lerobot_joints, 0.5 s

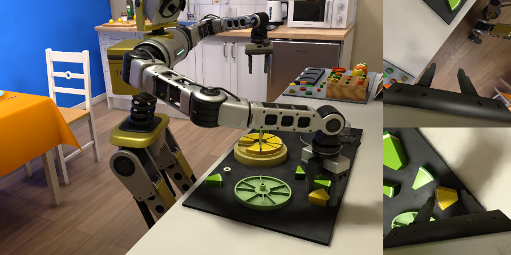R joints 78 38 -84 52 -97 83 -33, 574 -341 853, 0 0 -100, 72 -69 0, 64. L joints 97 84 -87 118 -84 99 -43, 344 370 996, 0 0 -100, -98 -21 0, 53. Torso joints 398. Base. Camera 480 -1226 1411, -25 89 -39, 97 25 -5
{"right_j1.pos": 77.6, "right_j2.pos": 37.8, "right_j3.pos": -83.8, "right_j4.pos": 51.7, "right_j5.pos": -97.0, "right_j6.pos": 82.9, "right_j7.pos": -32.6, "right_grip.pos": 58, "left_j1.pos": 97.3, "left_j2.pos": 84.1, "left_j3.pos": -87.0, "left_j4.pos": 118.3, "left_j5.pos": -84.2, "left_j6.pos": 98.9, "left_j7.pos": -43.1, "left_grip.pos": 48, "t1.pos": 397.6, "forward.pos": 0.0, "left.pos": 0.0, "turn_left.pos": 0.0}

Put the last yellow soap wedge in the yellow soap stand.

{"right_j1.pos": 77.5, "right_j2.pos": 37.7, "right_j3.pos": -83.8, "right_j4.pos": 51.6, "right_j5.pos": -97.1, "right_j6.pos": 82.8, "right_j7.pos": -32.7, "right_grip.pos": 34, "left_j1.pos": 97.3, "left_j2.pos": 84.1, "left_j3.pos": -87.0, "left_j4.pos": 118.3, "left_j5.pos": -84.2, "left_j6.pos": 98.9, "left_j7.pos": -43.1, "left_grip.pos": 48, "t1.pos": 397.6, "forward.pos": 0.0, "left.pos": 0.0, "turn_left.pos": 0.0}
